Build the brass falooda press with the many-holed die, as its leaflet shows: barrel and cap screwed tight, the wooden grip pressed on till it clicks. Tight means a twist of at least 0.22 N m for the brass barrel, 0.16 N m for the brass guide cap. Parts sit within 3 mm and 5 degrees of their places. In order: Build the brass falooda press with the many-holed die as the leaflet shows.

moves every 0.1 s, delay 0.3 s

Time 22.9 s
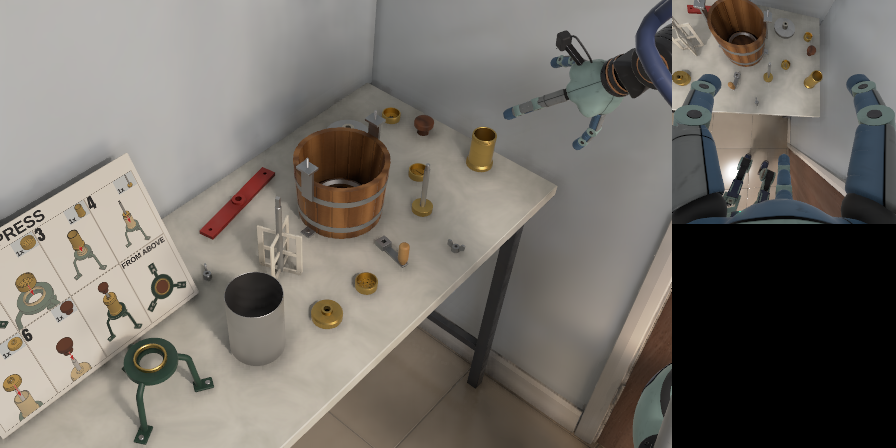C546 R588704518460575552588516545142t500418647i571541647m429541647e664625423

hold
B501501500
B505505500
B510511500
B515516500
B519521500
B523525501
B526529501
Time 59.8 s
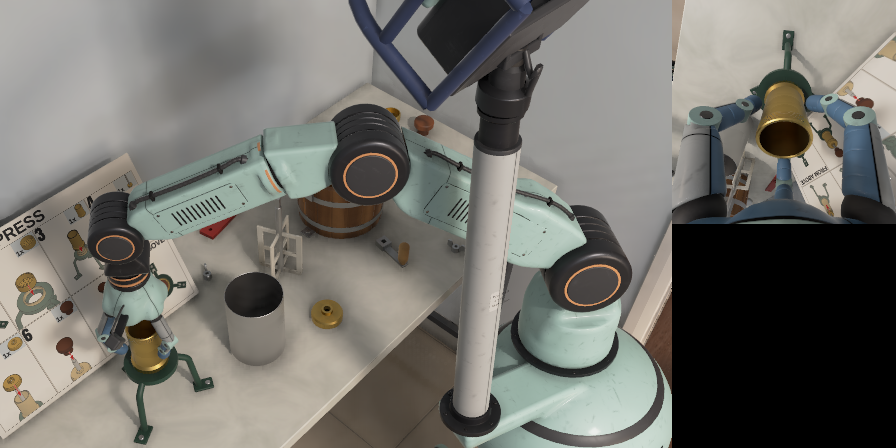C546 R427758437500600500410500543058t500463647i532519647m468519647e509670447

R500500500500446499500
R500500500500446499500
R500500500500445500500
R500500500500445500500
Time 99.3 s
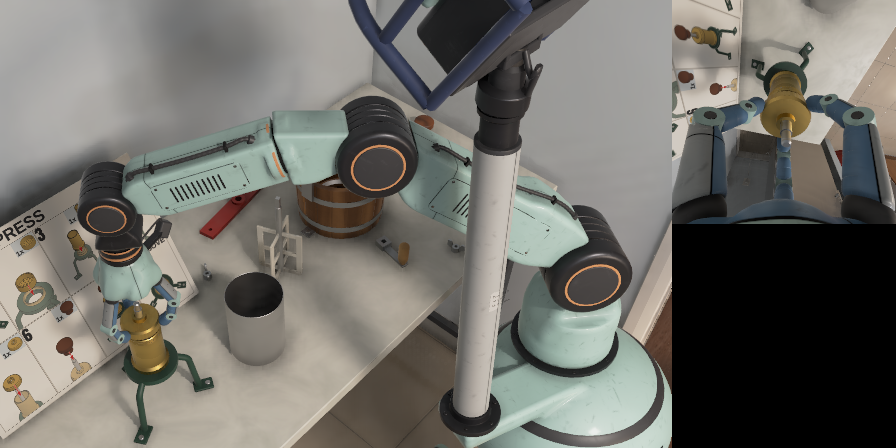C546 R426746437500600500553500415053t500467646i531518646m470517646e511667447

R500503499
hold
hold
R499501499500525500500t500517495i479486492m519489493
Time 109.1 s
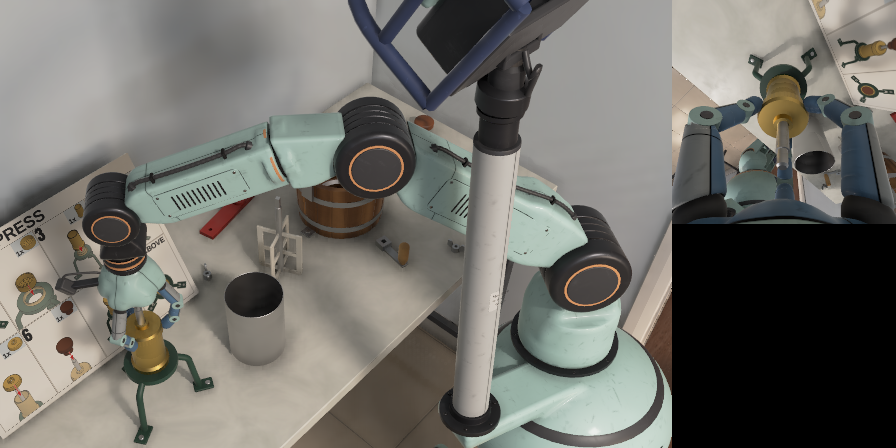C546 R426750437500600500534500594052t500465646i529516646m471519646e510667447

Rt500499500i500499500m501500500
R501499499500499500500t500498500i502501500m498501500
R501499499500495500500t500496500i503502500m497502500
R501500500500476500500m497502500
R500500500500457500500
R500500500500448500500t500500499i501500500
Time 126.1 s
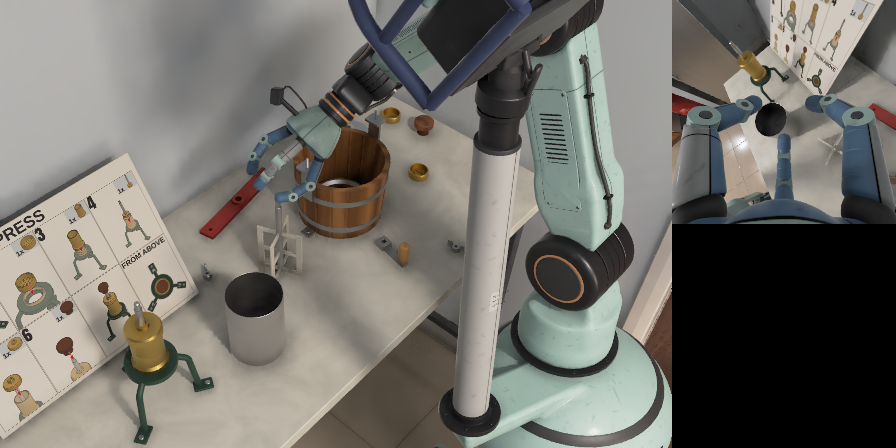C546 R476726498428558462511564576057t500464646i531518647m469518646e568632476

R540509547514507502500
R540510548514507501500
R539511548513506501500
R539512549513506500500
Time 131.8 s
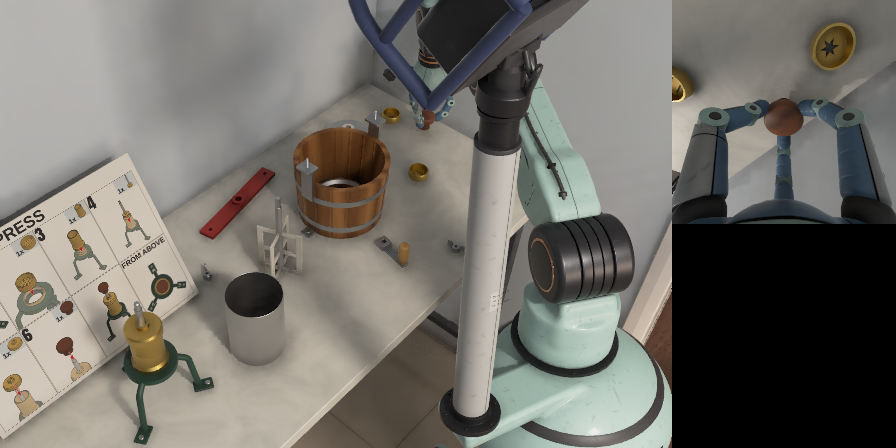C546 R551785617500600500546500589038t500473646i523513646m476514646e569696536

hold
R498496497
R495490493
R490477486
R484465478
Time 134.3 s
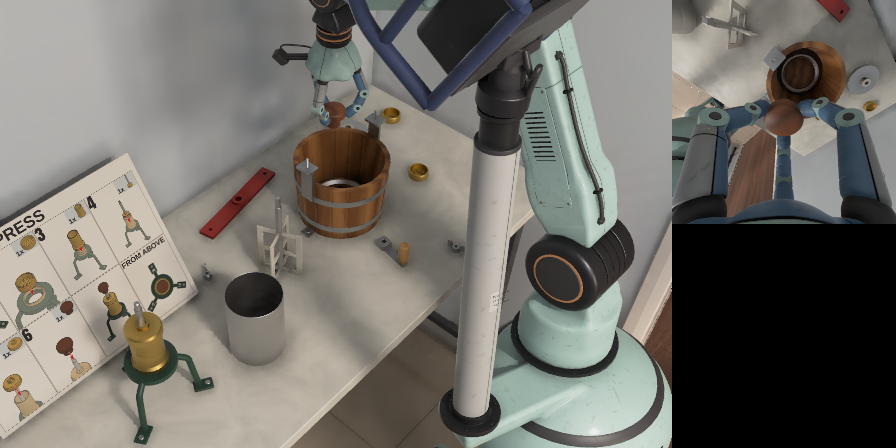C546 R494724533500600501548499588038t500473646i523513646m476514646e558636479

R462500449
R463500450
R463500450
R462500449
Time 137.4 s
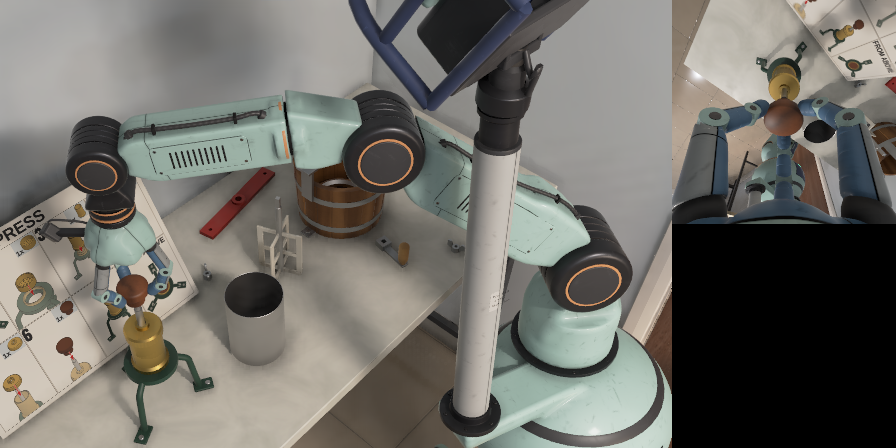C546 R426727437500600500548500588038t500473646i523513645m476513646e513664446

R500506500
R500504500
R500502500
hold
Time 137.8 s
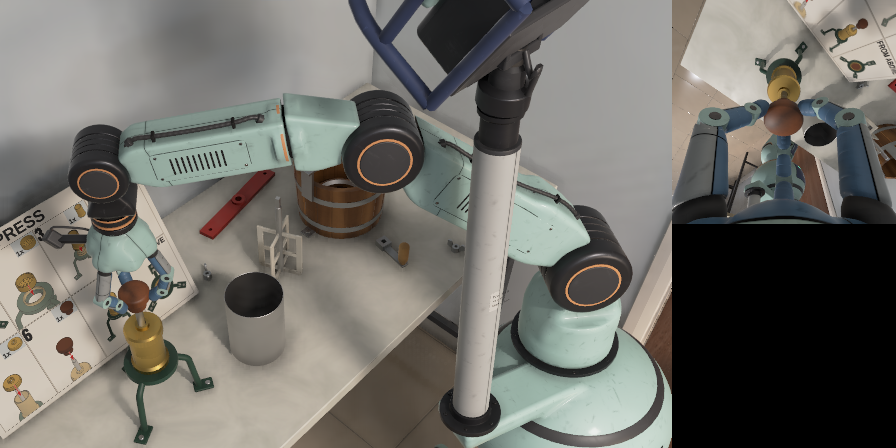C546 R426731437500600500548500588038t500473646i523513645m476513646e513664447

hold
R500503500
R500506500
R500508500
R500510500
R500512500
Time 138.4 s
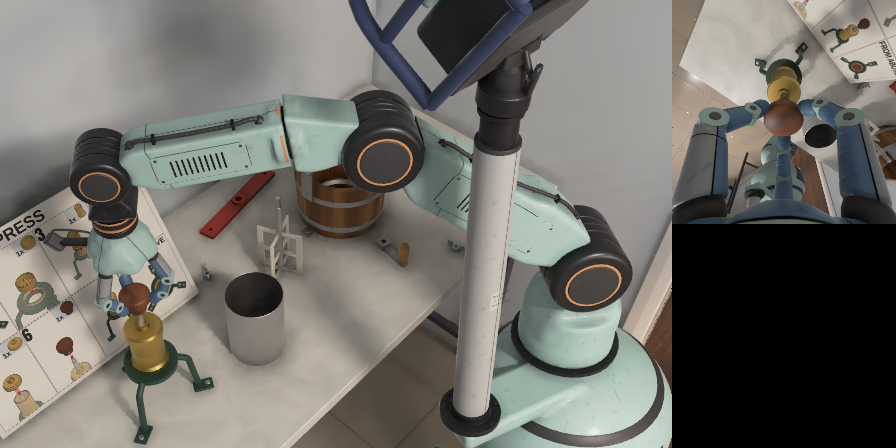C546 R426731437500600499548501588038t500473646i523513645m476513646e513664447

R499514500
R499515500
R499516500
hold
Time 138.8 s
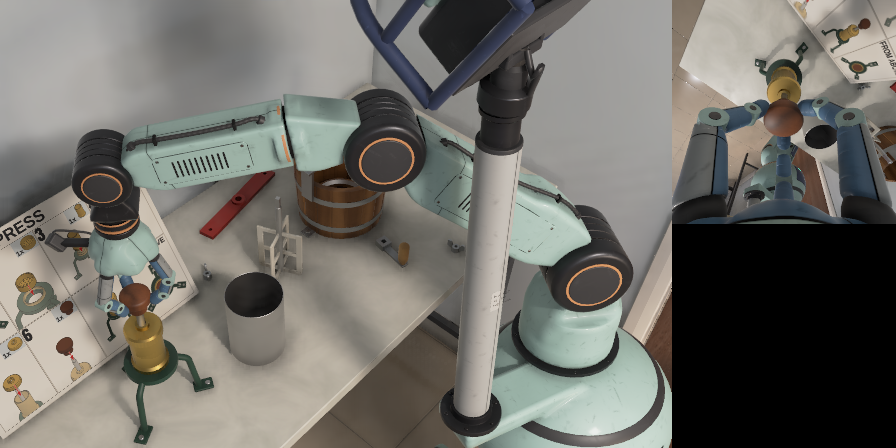C546 R426732437499600499548501588038t500473645i523513645m476513645e513664447

hold
R499510500
R499504500
R499497500
R499489500
R500483500
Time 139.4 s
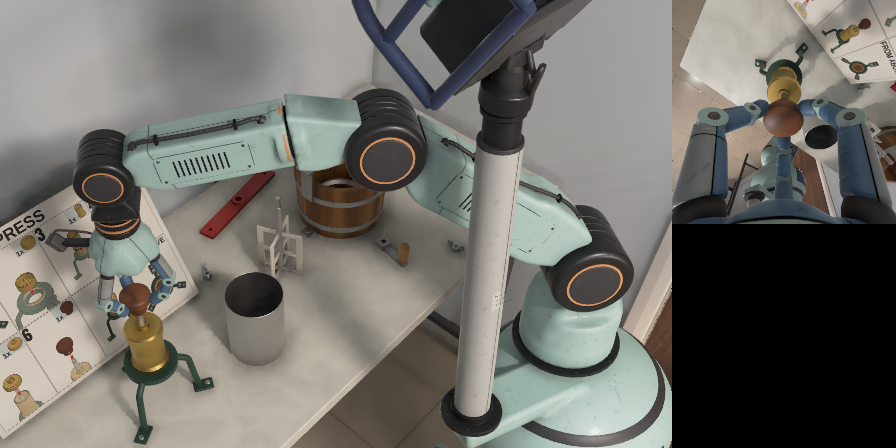C546 R426732437499600499548501588038t500473645i523513645m476513645e513664447

R501482500
R500486500
R499490500
R500494500
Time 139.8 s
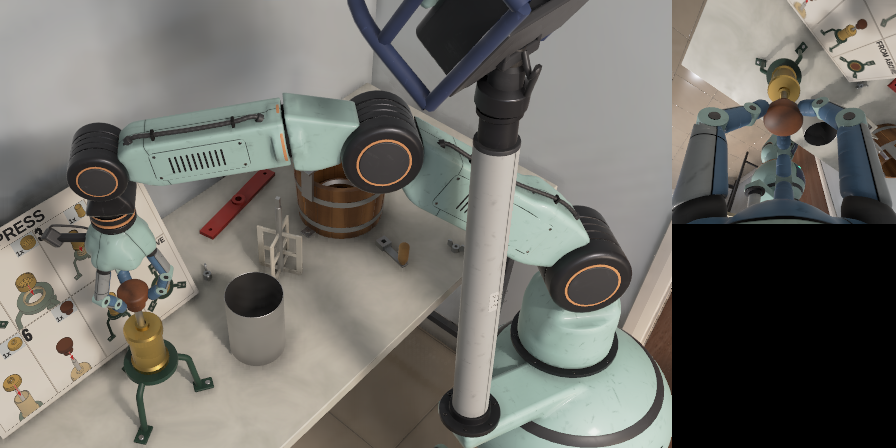C546 R426727437500600499548500588038t500473645i523513645m476513645e513664446

hold
hold
hold
R500503500
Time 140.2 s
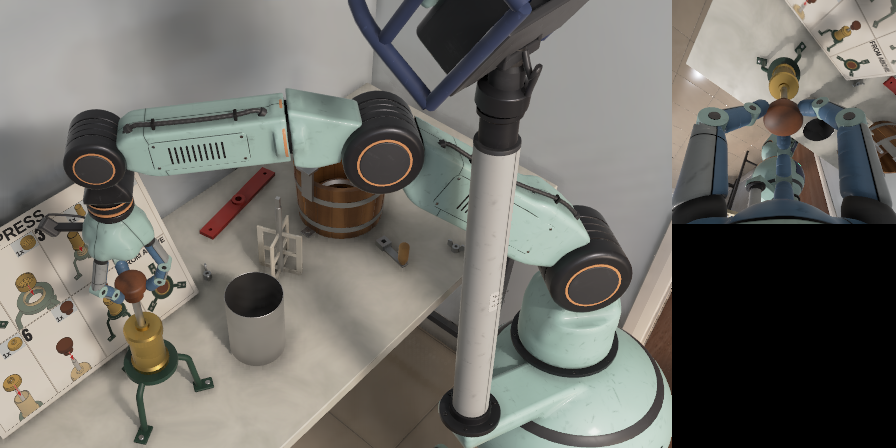C546 R426724437500600499548500588038t500473645i523513645m476513645e513664446

R500507500
R500510500
R501511500
R500510500
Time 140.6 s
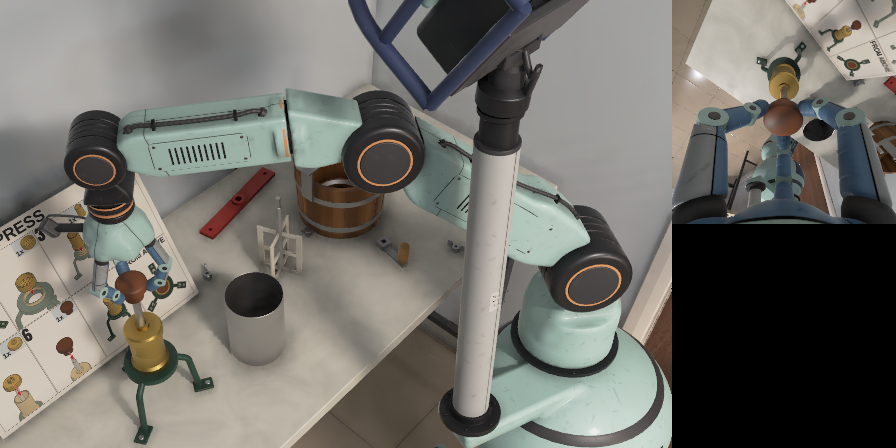C546 R426725437500600499548500588038t500473645i523513645m476513645e513664446

R500509500
R500507500
R500504500
hold
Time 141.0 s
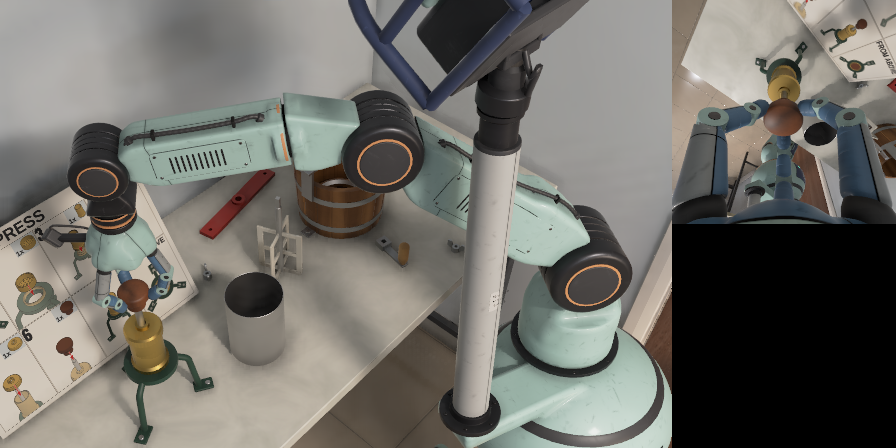C546 R426730437500600500548500588038t500473645i523513645m476513645e512664447

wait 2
R500500500t500513495i484491493m517491493
R500500500500501500500t500500499i499500500m501500500
Rt500498500i502501500m498501500
R500500500500501500500t500496500i503502500m497502500
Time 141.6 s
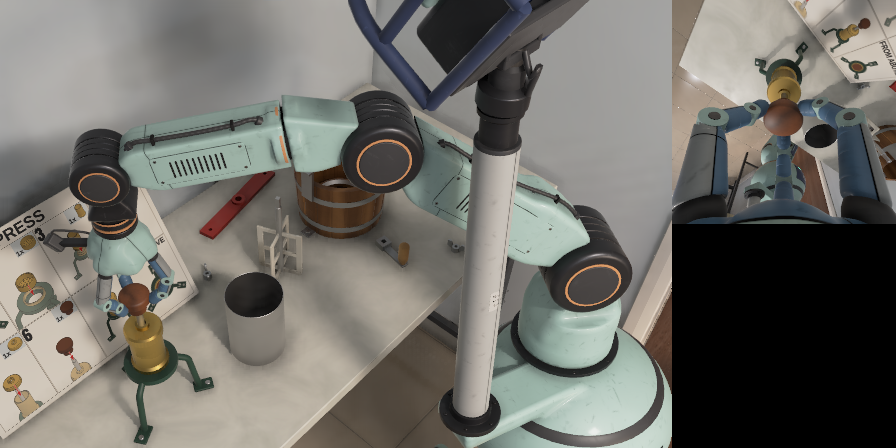C546 R426732437500600500548500588038t500473645i523513645m476513646e512664447

R500497500t500489501i509505500m491505500
R500491500t500486501i513508501m487507500
R501478500t500489501i510506501m490506500
R503466500t500495500
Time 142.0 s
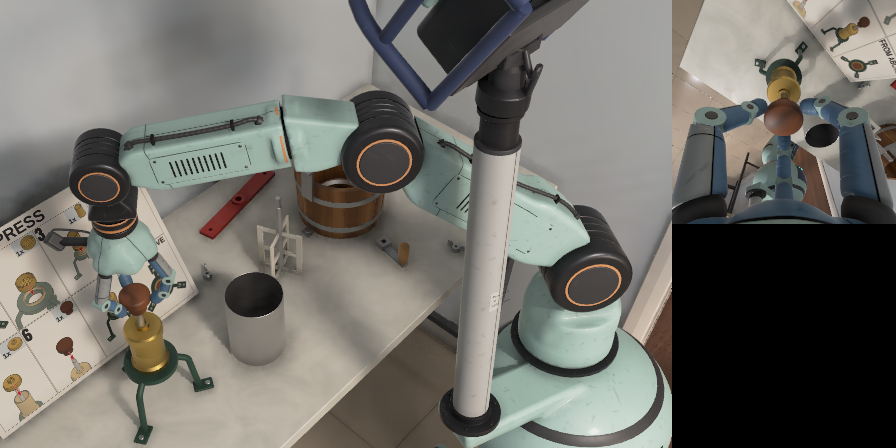C546 R426731437500600500550500587048t500468646i527515646m472516646e512664447

R512460500t500499500
R522458500
R527459501
R527462502
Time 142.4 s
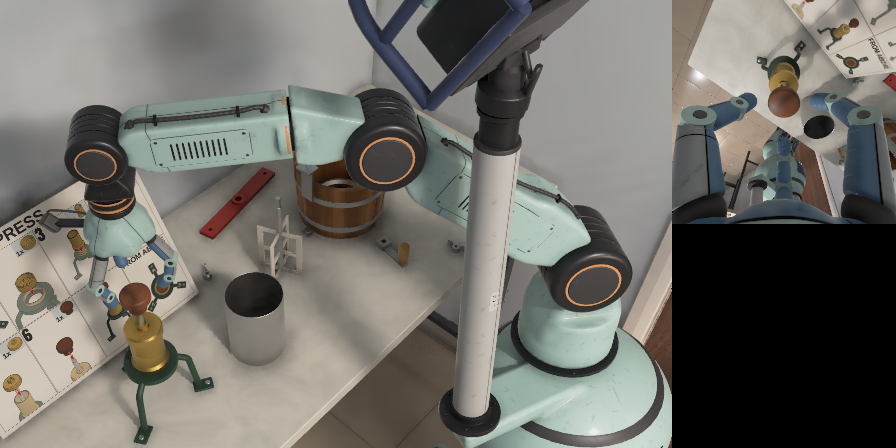C546 R428718437500600499550501587069t500457646i537521647m463522646e515661446

R522467501500499499500
R517472501
R512480501
R509486500
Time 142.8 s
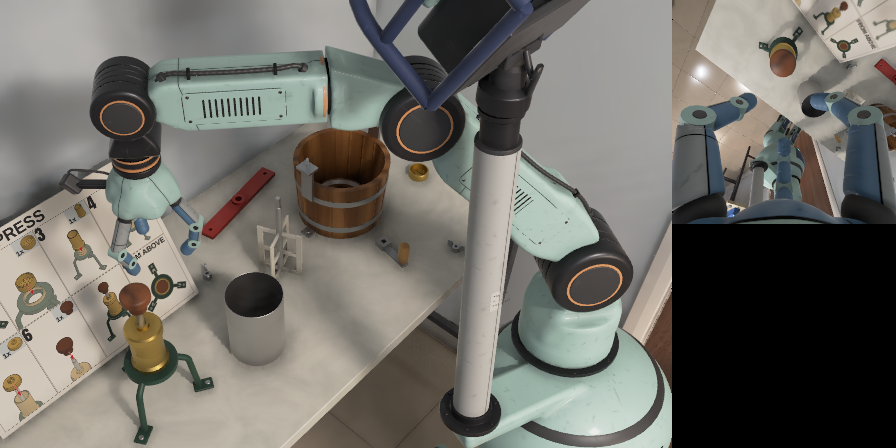C546 R439701438500600500549501587070t500457646i537521647m462522646e525650448

R505494500
R502499500
hold
R500501500
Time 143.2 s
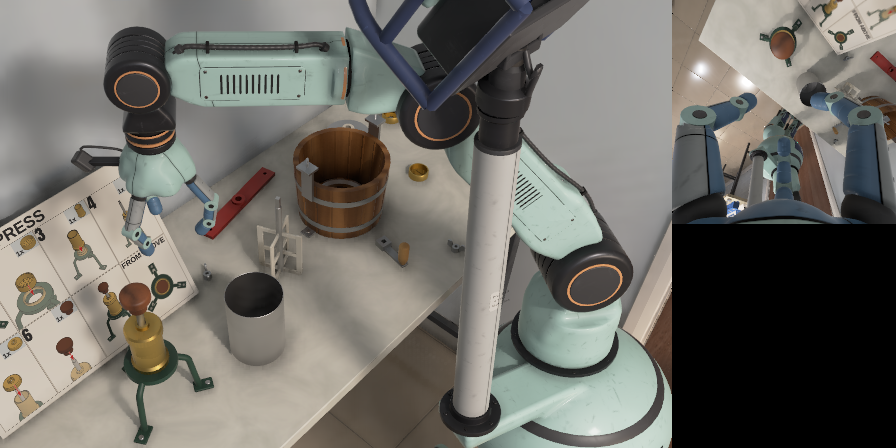C546 R444695438500600500549500587070t500457646i537521647m462522646e528647448

hold
hold
hold
hold
hold
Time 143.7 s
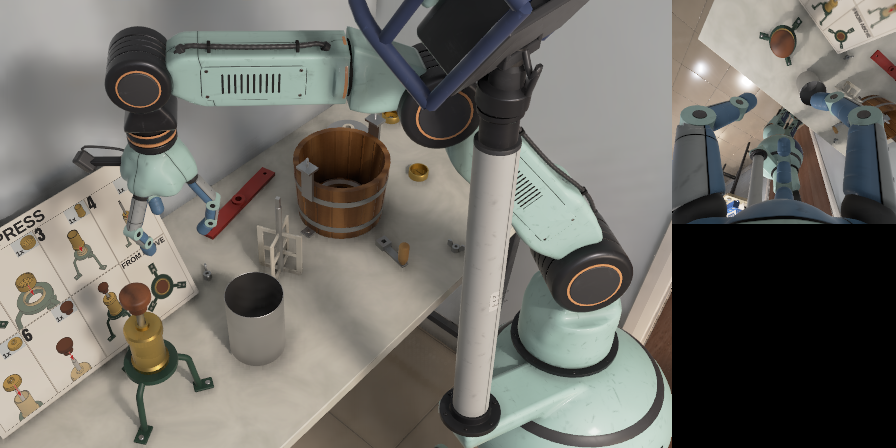C546 R444695438500600500549500587070t500457646i537521647m462522646e529647448

hold
hold
hold
hold
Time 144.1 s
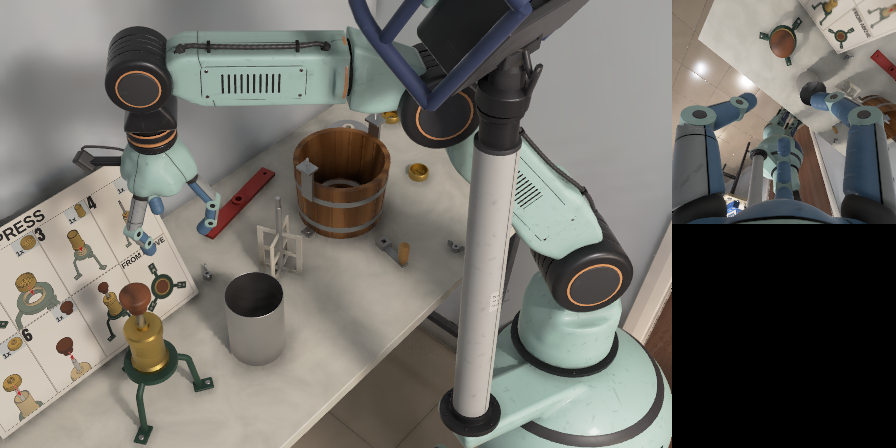C546 R444695438500600500549500587070t500457646i537521647m462522646e528647448

hold
hold
hold
hold
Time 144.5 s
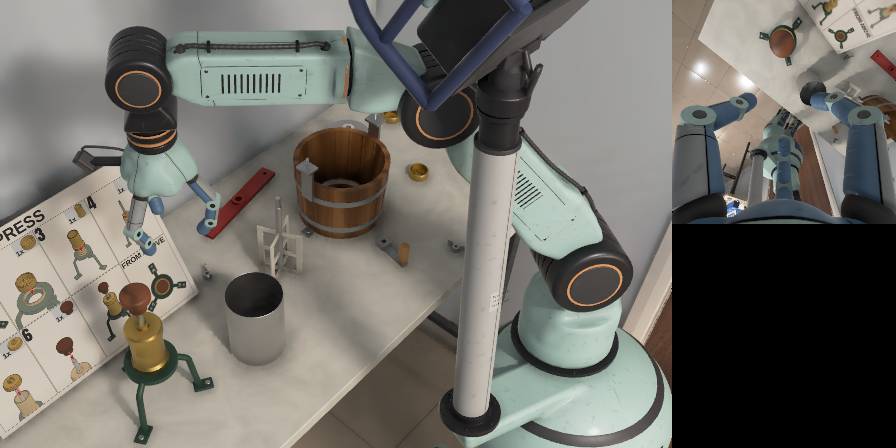C546 R444695438500600500549500587070t500457646i537521647m462522646e528647448

done
